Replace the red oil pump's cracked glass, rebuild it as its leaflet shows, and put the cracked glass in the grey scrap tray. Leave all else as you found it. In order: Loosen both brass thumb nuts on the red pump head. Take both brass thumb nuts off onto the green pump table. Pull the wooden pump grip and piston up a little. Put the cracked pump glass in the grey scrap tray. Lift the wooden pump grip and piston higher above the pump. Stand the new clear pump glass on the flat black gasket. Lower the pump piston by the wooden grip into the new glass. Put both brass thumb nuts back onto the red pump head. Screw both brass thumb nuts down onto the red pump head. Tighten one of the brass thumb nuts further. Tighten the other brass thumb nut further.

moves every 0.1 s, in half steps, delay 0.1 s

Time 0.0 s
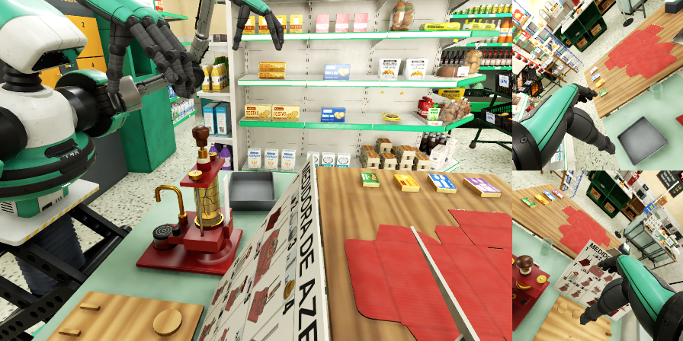C525 R462515355500600501599500483096t515488623i521606624m504606625r487607622l472604602e407523304 L501504461499600500401499516096t515512623i521394624m504394625r487393622l472396602e442523500

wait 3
Re495496496 Le496498505
R500502500e491492495 L500502500e493496508
Re489490494 Le493494508
Re487490494 Le493492508
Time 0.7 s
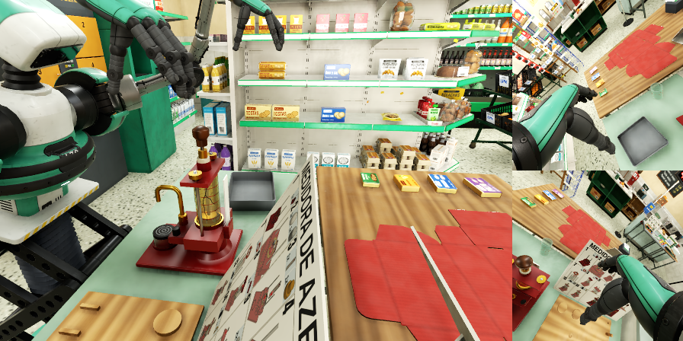C525 R462515355500600501599500483096t515488623i521606624m504606625r487607622l472604602e405522304 L501504461500600500401500516096t515512623i521394624m504394625r487393622l472396602e441522502

Re487490494 Le491492510
Re484486492 Le487490513
Re480480491 Le487484513
Re480482491 L500506500e487488515
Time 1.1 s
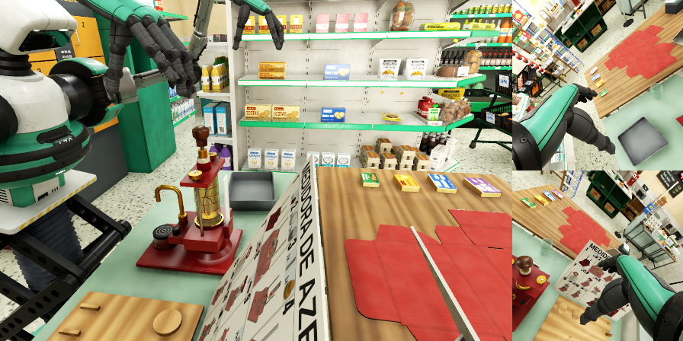C525 R462515355500600501599500483096t515488623i521606624m504606625r487607622l472604602e402519302 L501505461499600500401499516096t515512623i521394624m504394625r487393622l472396602e439520504

Re480480491 Le485484514
Re477476493 Le482480515
Re476476490 L500500500e482480515
Re477476493 Le483482513
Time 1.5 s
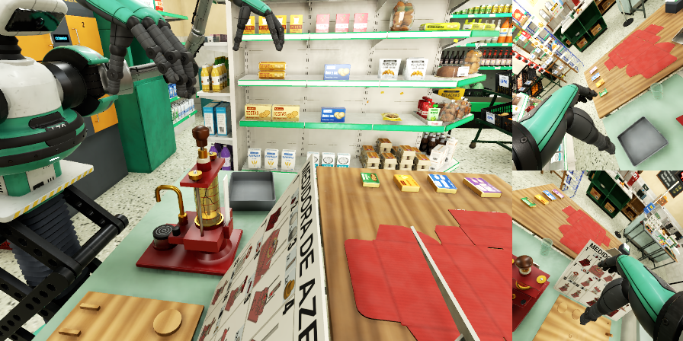C525 R462515355500600501599500483096t515488623i521606624m504606625r487607622l472604602e398514301 L501504461500600500401500516096t515512623i521394624m504394625r487393622l472396602e436516507

Re479476493 Le483480513
R500500500e477472493 Le480476515
Re477474493 Le480476515
Re479472493 Le481476513
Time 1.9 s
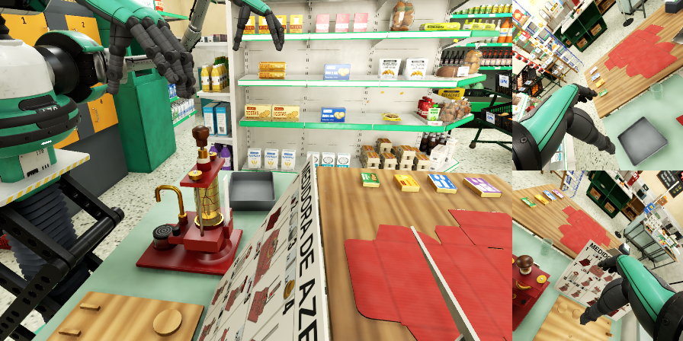C525 R462515355500600501599500483096t515488623i521606624m504606625r487607622l472604602e393508299 L501505461499600500401499516096t515512623i521394624m504394625r487393622l472396602e432512510

Re479468493 Le481474513
Re481470494 Le481476513
R500500500e482472496 L500500500e484476511
Re482472496 Le484474511
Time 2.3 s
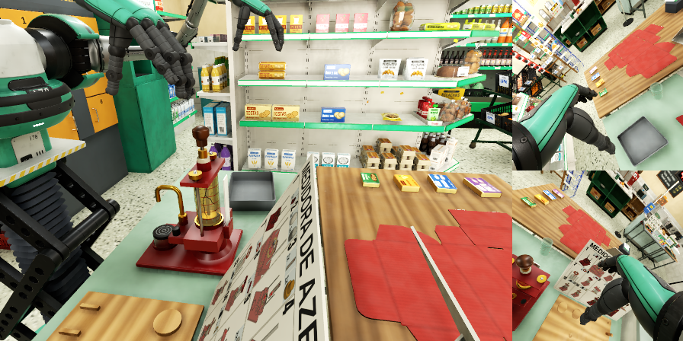C525 R462515355500600501599500483096t515488623i521606624m504606625r487607622l472604602e389502298 L501505461499600500401499516096t515512623i521394624m504394625r487393622l472396602e428507512

Re482470496 Le484474511
Re482470496 Le484474511
Re482470496 Le484472511
Re484470497 L500498500e484470511
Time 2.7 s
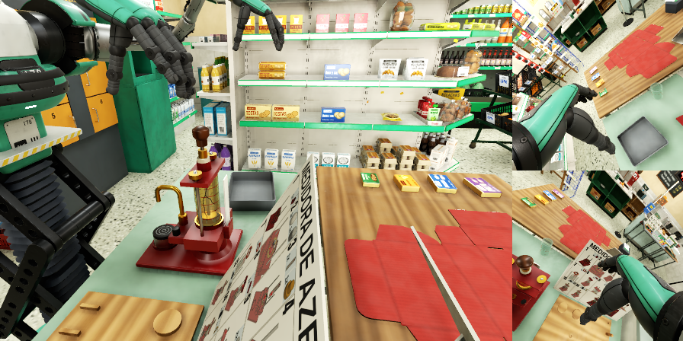C525 R462515355500600500599500483096t515488623i521606624m504606625r487607622l472604602e386496298 L501505461499600500401499516096t515512623i521394624m504394625r487393622l472396602e425501514

R500498500e484468497 Le484470510
Re486472498 Le486474510
Re489476496 Le489478507
R497500501e492482498 Le492482506
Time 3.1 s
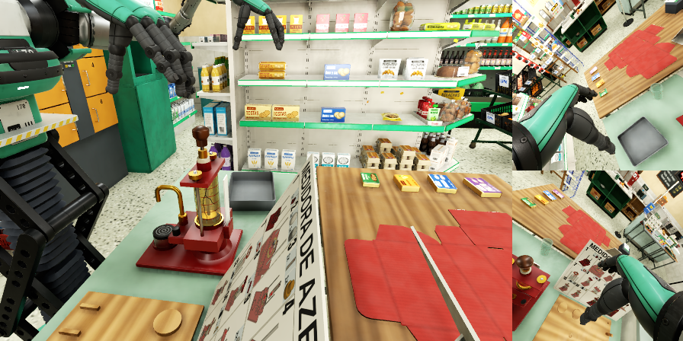C525 R462515355500600501599500483096t515488623i521606624m504606625r487607622l472604602e383490297 L501505461499600500401499516096t515512623i521394624m504394625r487393622l472396602e422495516

Re492486498 L500498500e492484504
Le495488503
hold
R500500500e496492499 Le497494501
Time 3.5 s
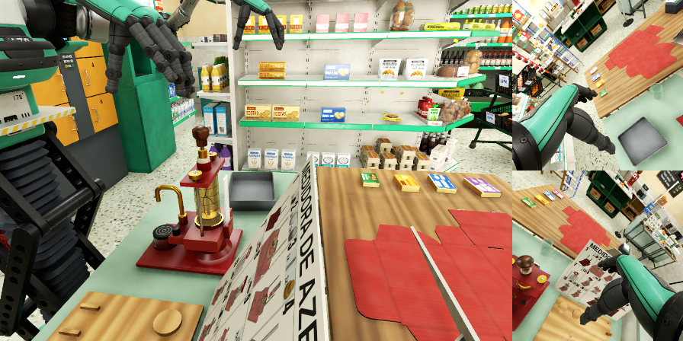C525 R461515356500600500598500483096t515488623i521606624m504606625r487607622l472604602e382488297 L501505461499600500401499516096t515512623i521394624m504394625r487393622l472396602e421493517

hold
hold
hold
hold
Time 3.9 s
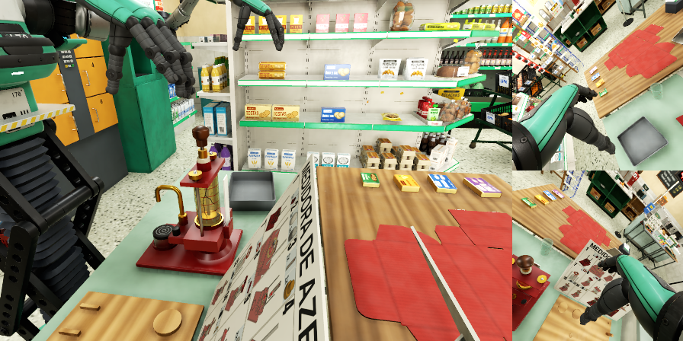C525 R462515355500600500599500483096t515488623i521606624m504606625r487607622l472604602e382487297 L501505461499600500401499516096t515512623i521394624m504394625r487393622l472396602e420492517

hold
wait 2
Li501500500r500505501
Lm501500500r500528499l501515506
Li502500500m502500500r501560478l505546502
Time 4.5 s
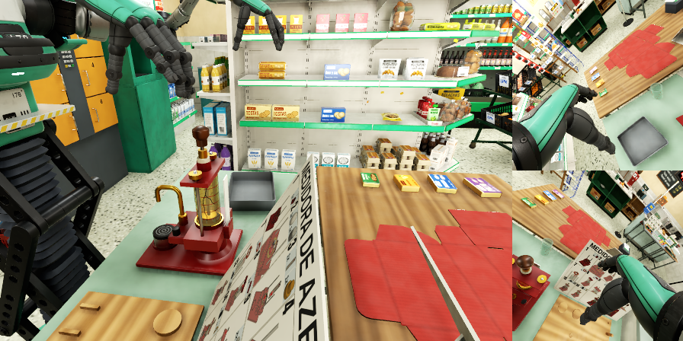C525 R462515355500600500599500483096t515488623i521606624m504606625r487607622l472604602e382487297 L501505461499600500401499516096t515512623i522395624m504394625r487402623l472399604e420492517

Lr502559452l507563478
Lr504534447l506547454
Ll504519457
Lr500500488l500500479
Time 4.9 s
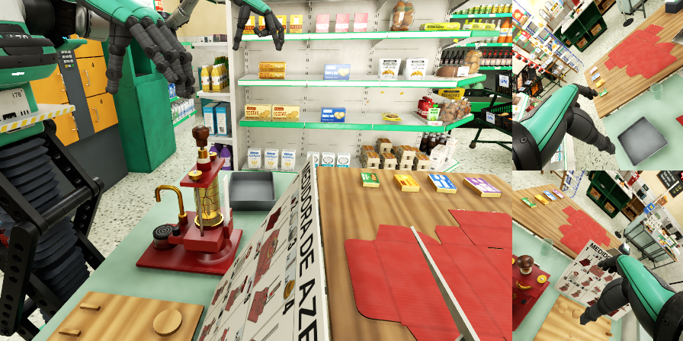C525 R462515355500600500599500483096t515488623i521606624m504606625r487607622l472604602e382487297 L501505461499600500401499516096t515512623i523394624m506394625r490460569l479462567e420492517

Ll500498495
Ll500500498
Ri501500500r500495501 Ll501500498
Rm501500500r500472499l501485506
Ri502500500m502500500r501440477l505454502
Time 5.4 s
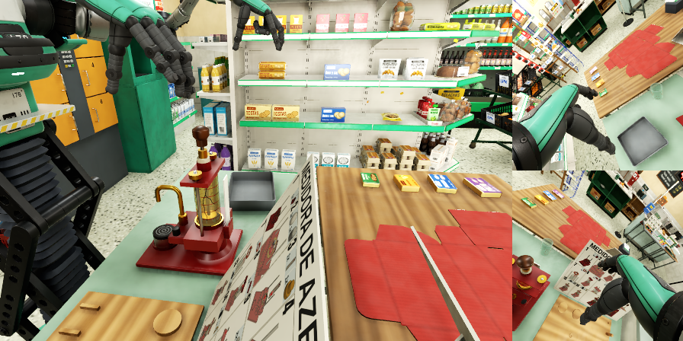C525 R462515355500600500599500483096t515488623i522605624m504606625r487598623l472601604e382487297 L501505461499600500401499516096t515512623i523394624m506394625r490460566l479461560e420492517

Rr502441452l507437478
Rr505466447l506453454
Rr503492468l504481457
Rr500500492l500500479
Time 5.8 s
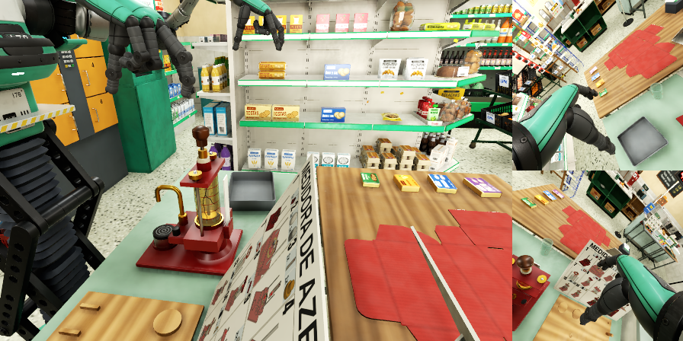C525 R462515355500600500598500483096t515488623i523606624m506606625r490540569l478538567e382487297 L501504461499600500401499516096t515512623i523394624m506394625r490460566l479461560e420492517

Rr500500498l501500496
Rr499500498l501500497
R497502501502500501500
R496506507507500504500l500500498
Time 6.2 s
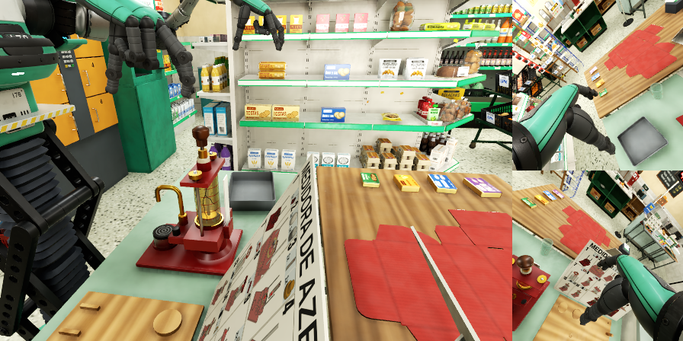C525 R461515356500600501599500483096t515488623i523606624m506606625r490540567l479539560e382487297 L501504461499600500401499516096t515512623i523394624m506394625r490460566l479461560e420492517

R492510512510502508500
R490514518515502511500e502498501
R484518524521504513500l500501500e498496499
R480520529526506517500e498500499
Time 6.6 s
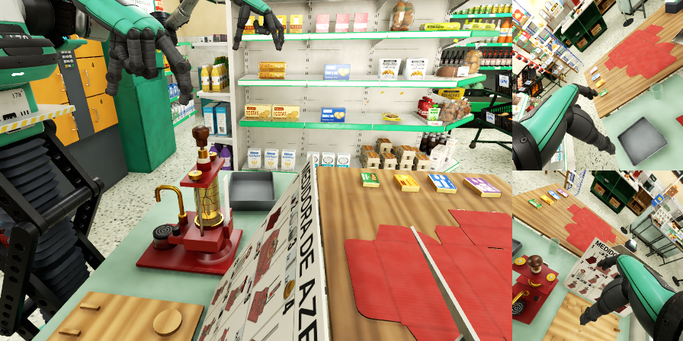C525 R459518360493599512598509482096t515488623i523606624m506606625r490540567l479539560e382487297 L501505461499600500401499516096t515512623i523394624m506394625r490460566l479461560e421493517

R476520534529508522500e500500500
R472524539534510526500e500502500
R469520544537514529500e498500499
R467518548541518535500e498504499
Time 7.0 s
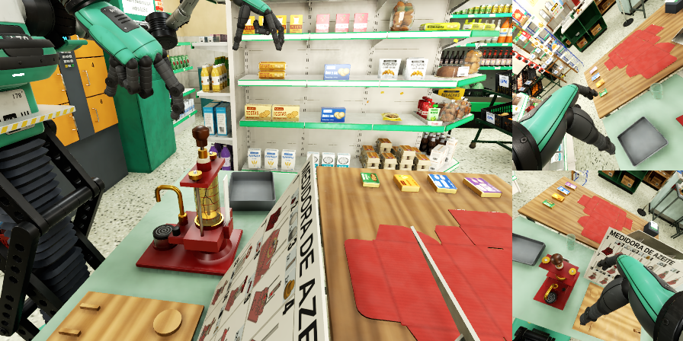C525 R453523369478591535593531479096t515488623i523606624m506606625r490540566l478539560e382487297 L501505461499600500401499516096t515512623i523394624m506394625r490460566l479461560e421493517

R465510554544520538500e500498500
R463508555547524543500e498504499
R465496556550528548500e498504499
R467486555552532553500e496502499
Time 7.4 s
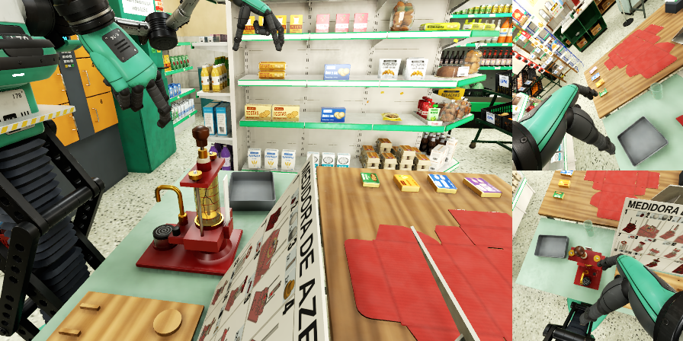C525 R445523382463565567575563480096t515488623i523606624m506606625r490540566l478539560e381488297 L501504461499600500401499516096t515512623i523394624m506394625r490460566l479461560e421492517

R474478553553536557500e498502499
R482470549553538564500e498506499
R493462542553542568500e496504499
R503456535553544574500e496502499
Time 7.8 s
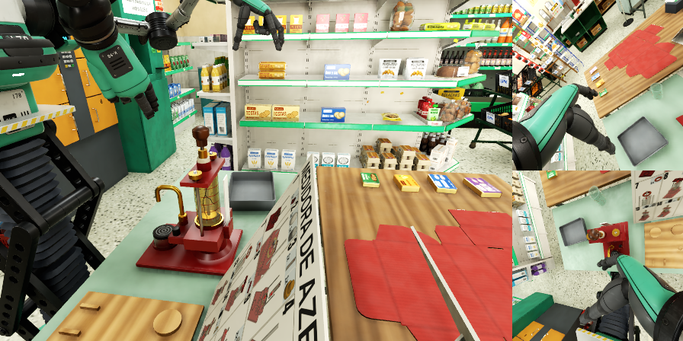C525 R442515393467517593536593495096t515488623i523606624m506606625r490540566l478539560e381488296 L501504461499600500401499516096t515512623i523394624m506394625r490460566l479461560e421492517

R518450527552546578500e498504499
R534446518553548583500e498506499
R551442511556552586500e496508499
R573432503560560585500e494506498
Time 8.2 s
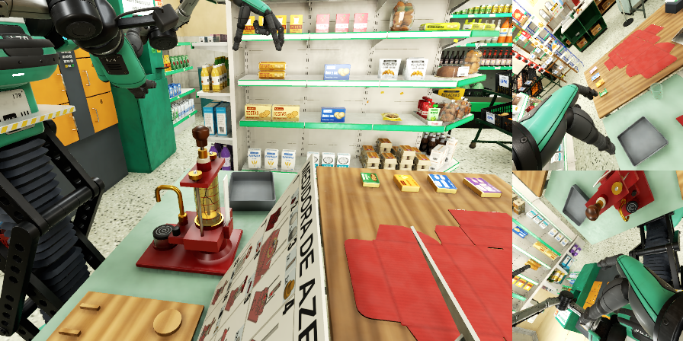C525 R450502397506471595484594530096t515488623i523606624m506606625r490540566l478539560e380489296 L501504461499600500401499516096t515512623i523394624m506394625r490460566l479461560e421493517

R593420493565566584500e492510498
R601418481567570579500
R595428468562568573500
R583448458559564572500
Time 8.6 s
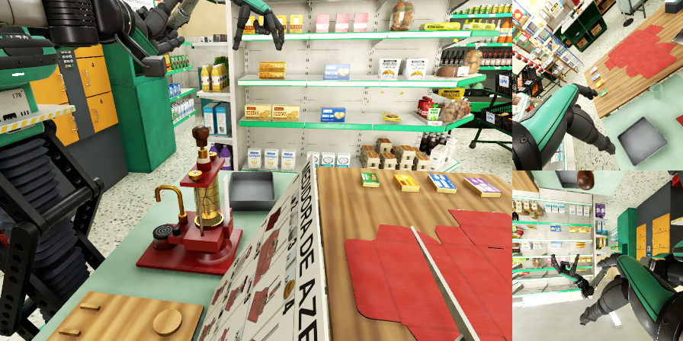C525 R472486393567455559467553578096t515488623i523606624m506606625r490540566l478539560e379491296 L501504461499600500401499516096t515512623i523394624m506394625r490460566l479461560e421492517

R572466448556558573500
R559488443554554572500
R545510441553552574500
R527530444551550576500
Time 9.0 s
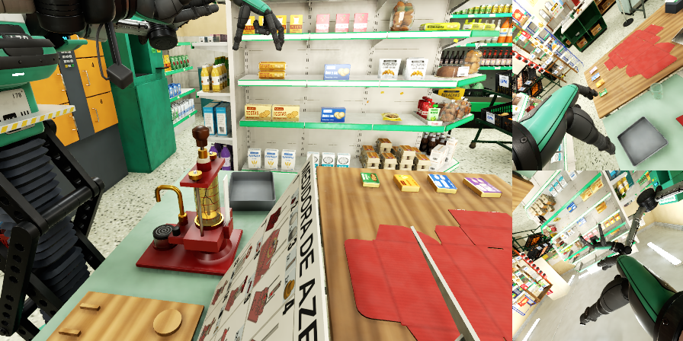C525 R486484379598485513488503599096t515488623i523606624m506606625r490540566l478539560e378494296 L501504461499600500401499516096t515512623i523394624m506394625r490460566l479461560e421492517

R509544448548546577500
R492554453545542576500e490514499
R478560459541540573500e490516499
R465560465538538569500e492514499
